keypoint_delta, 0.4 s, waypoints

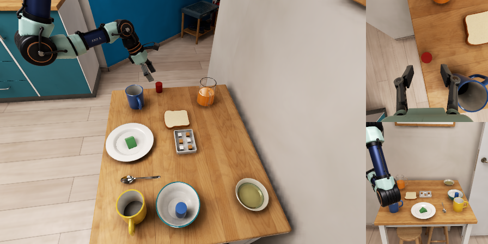R -127 558 783, 43 90 -1, -2 0 -100, 63. Camera 662, 3 76 65, 100 -5 0

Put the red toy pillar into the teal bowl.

R531567499499500500499501500
